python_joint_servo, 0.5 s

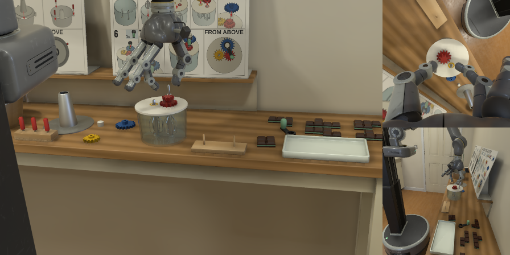R joints -12 56 -47 102 -110 -59 1, 561 -206 171, -2 3 -100, -68 73 4, 41, tips 0 -33 176, 30 124 157, 0 31 178, -30 125 156. Torso joints 995. Camera -629 -432 523, 92 13 -38, 12 -99 -5
arm.servo_j([-0.212, 0.981, -0.822, 1.778, -1.915, -1.025, 0.017])
arm.gripper.move(0.041)
arm.move_thumb(0.000, -0.033, 0.176)
arm.move_index(0.030, 0.124, 0.157)
arm.move_middle(0.000, 0.031, 0.178)
arm.move_ring(-0.030, 0.125, 0.156)
torso.move(0.995)

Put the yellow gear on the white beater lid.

arm.servo_j([-0.211, 0.983, -0.822, 1.775, -1.915, -1.028, 0.019])
arm.gripper.move(0.100)
arm.move_thumb(0.000, -0.072, 0.181)
arm.move_middle(0.000, 0.067, 0.182)
arm.move_ring(-0.030, 0.125, 0.157)
